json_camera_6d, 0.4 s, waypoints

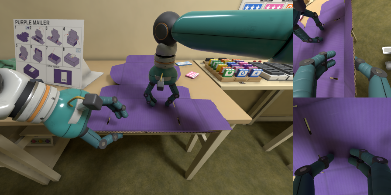R 51 18 407, 0 78 62, -99 -10 13, 34, tips 0 -27 144, 12 26 145, -12 21 145. L -73 68 279, 56 37 74, -4 90 -43, 33, tips 0 28 147, 12 -23 147, -12 -23 147. Base. Head 0 38. Camera 1042, 0 -79 -62
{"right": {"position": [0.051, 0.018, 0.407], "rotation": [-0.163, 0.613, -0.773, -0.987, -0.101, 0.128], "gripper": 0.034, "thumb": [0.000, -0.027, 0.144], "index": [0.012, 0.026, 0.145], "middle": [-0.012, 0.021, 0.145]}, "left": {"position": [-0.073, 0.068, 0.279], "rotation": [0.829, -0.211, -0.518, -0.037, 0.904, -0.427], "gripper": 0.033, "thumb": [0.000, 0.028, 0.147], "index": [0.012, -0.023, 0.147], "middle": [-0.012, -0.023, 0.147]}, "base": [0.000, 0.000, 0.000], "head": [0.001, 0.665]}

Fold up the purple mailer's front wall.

{"right": {"position": [0.053, 0.032, 0.415], "rotation": [-0.160, 0.608, -0.778, -0.987, -0.101, 0.124], "gripper": 0.032, "thumb": [0.000, -0.025, 0.145], "index": [0.012, 0.025, 0.146], "middle": [-0.012, 0.024, 0.146]}, "left": {"position": [-0.080, 0.033, 0.330], "rotation": [0.847, -0.366, -0.387, 0.003, 0.729, -0.684], "gripper": 0.016, "thumb": [0.000, 0.017, 0.144], "index": [0.012, -0.023, 0.147], "middle": [-0.012, -0.023, 0.147]}, "base": [0.000, 0.000, 0.000], "head": [0.000, 0.665]}
